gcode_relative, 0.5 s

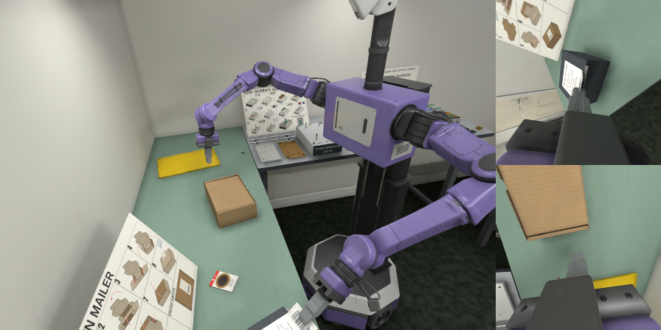R 621 -340 957, 11 6 -99, 99 -11 11, 0. L 649 418 895, 83 5 -56, -56 -3 -83, 0. Base. Camera 902 715 1555, -35 -78 -51, -89 45 -7

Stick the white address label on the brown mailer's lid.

T2 G91 G1 X-7.3 Y0.1 Z48.8 A0.0 B0.0 C0.0 S0.0
